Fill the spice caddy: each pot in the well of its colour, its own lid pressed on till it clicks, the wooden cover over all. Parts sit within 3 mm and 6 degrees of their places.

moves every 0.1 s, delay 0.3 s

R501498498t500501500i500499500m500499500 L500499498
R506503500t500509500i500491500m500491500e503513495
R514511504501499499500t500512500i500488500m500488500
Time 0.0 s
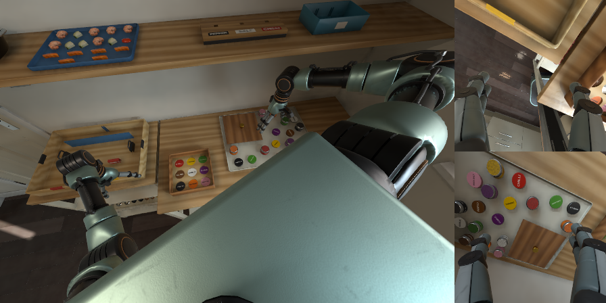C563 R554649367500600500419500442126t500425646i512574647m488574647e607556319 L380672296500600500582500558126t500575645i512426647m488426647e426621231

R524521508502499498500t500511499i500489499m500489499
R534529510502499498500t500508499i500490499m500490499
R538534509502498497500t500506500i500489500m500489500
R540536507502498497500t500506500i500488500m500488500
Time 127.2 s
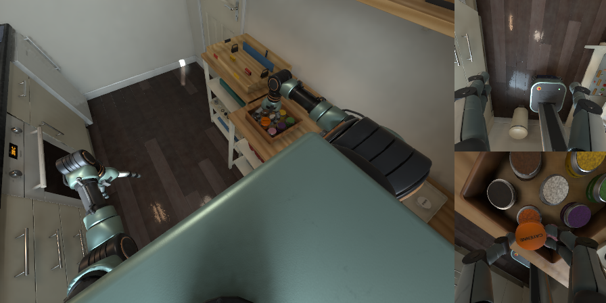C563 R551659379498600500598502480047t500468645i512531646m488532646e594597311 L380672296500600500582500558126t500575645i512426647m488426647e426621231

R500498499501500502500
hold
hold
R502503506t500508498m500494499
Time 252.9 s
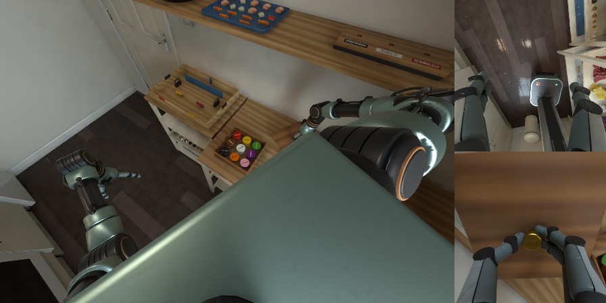C563 R600683363500600500409500459014t500484644i512515645m488516645e613568307 L380671295500600500582500558126t500575645i512426647m488426647e425621230

R465497487500519501500
R467497485500519501500
R467497484500519500500
R468498482500518500500
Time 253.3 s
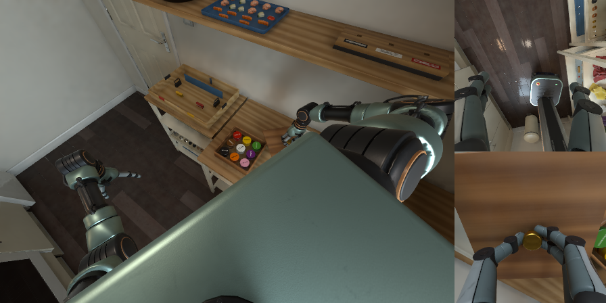C563 R585683359500600500401500486014t500484644i512515645m488516645e613573305 L380671295500600500582500558126t500575645i512426647m488426647e426621230

R468498480501519500500
R469498479500519500500
R470497478500518501500
R471497476500519501500
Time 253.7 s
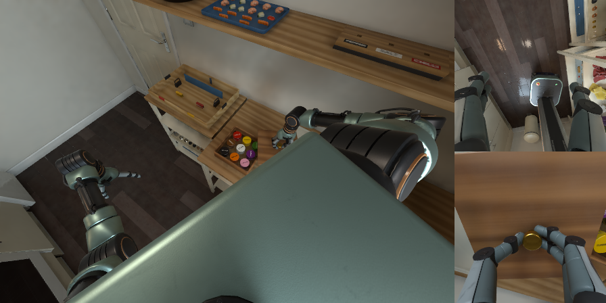C563 R571683353500600500401500514014t500484644i512515645m488516645e612580301 L380671295500600500582500558126t500575645i512426647m488426647e426621231

R473497475500519500500
R476498477500517500500
R480498480500514500500
R487498486500509500500
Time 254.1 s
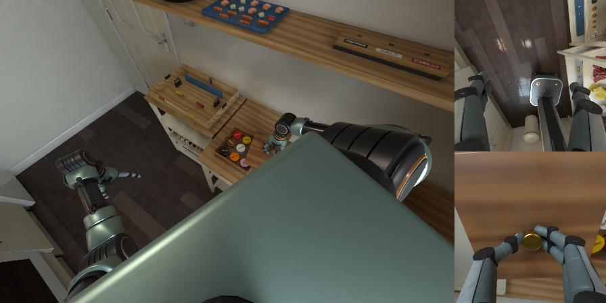C563 R558683344500600500409500541014t500484644i512515645m488516645e611589295 L380671295500600500582500558126t500575645i512426647m488426647e426621231

R494497493500504500500
hold
R500498499
hold
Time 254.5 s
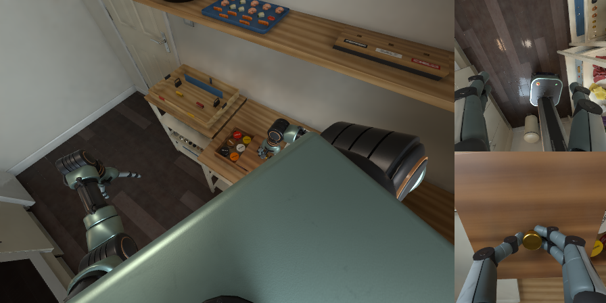C563 R551683337500600500417500556014t500484644i512515645m488516645e608597288 L380671296500600500582500558126t500575645i512426647m488426647e426621231

R496497501
R487497505500500500500
R478496511499500500500
R470495517498500499500
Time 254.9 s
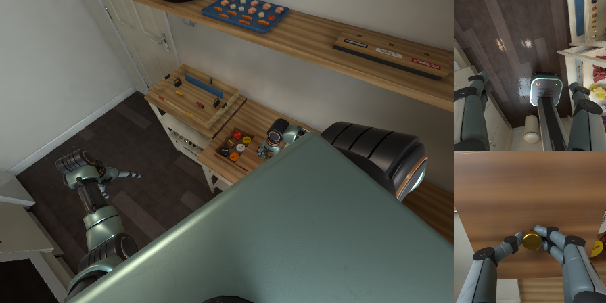C563 R551683337500600499418500557014t500484644i512514645m488516645e607598287 L380671296500600500582500558126t500575645i512426647m488426647e426621231

R465495521498500499500
R464495522498500499500
R464495522498500499500
R464495521
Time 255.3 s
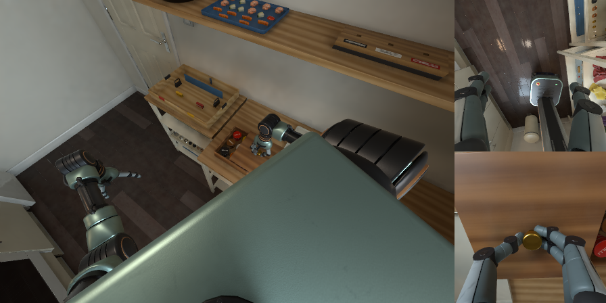C563 R540682343501600497418502557014t500484644i512514645m488516645e596609287 L380671296500600500582500558126t500575645i512426647m488426647e426621231

R468495518499500499500
R477496512499500499500
R487499507
R496504502
